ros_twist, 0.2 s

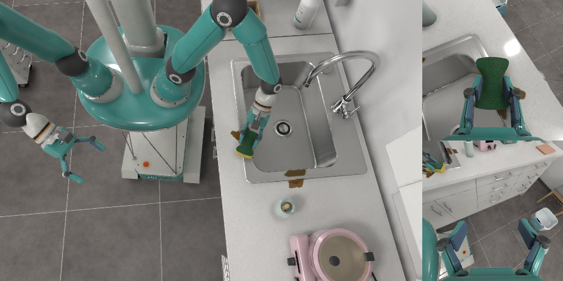R 453 -5 1125, 35 67 -65, 93 -31 18, 96. L 278 458 939, 59 -20 -78, -34 -94 -1, 40. Camera 646 341 1920, -35 -2 -94, -7 100 1

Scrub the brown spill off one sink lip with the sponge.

right_twist: {linear: {x: 0.000, y: 0.000, z: 0.000}, angular: {x: 0.00, y: 0.00, z: 0.00}}
right_gripper: {position: 0.096}
left_twist: {linear: {x: -0.102, y: -0.014, z: 0.000}, angular: {x: 0.00, y: 0.00, z: 0.00}}
left_gripper: {position: 0.038}
